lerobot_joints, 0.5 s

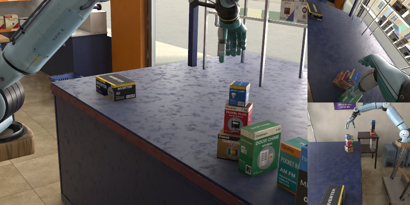R joints 42 38 39 72 5 50 -51, 919 -200 358, 0 0 -100, 83 56 0, 96, tips 15 -9 124, 21 102 125, 4 102 126, -13 103 122, -28 102 104. Torso joints 584. Camera -34 -1218 651, 53 79 -31, 83 -55 0
{"j1.pos": 41.9, "j2.pos": 38.2, "j3.pos": 39.0, "j4.pos": 72.4, "j5.pos": 5.2, "j6.pos": 50.5, "j7.pos": -51.2, "grip.pos": 100, "thumb_x.pos": 14.8, "thumb_y.pos": -9.0, "thumb_z.pos": 124.0, "index_x.pos": 21.5, "index_y.pos": 102.2, "index_z.pos": 125.4, "middle_x.pos": 3.5, "middle_y.pos": 102.4, "middle_z.pos": 125.6, "ring_x.pos": -12.7, "ring_y.pos": 103.1, "ring_z.pos": 121.7, "little_x.pos": -28.2, "little_y.pos": 102.1, "little_z.pos": 103.6, "t1.pos": 584.4}

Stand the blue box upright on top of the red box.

{"done": true}
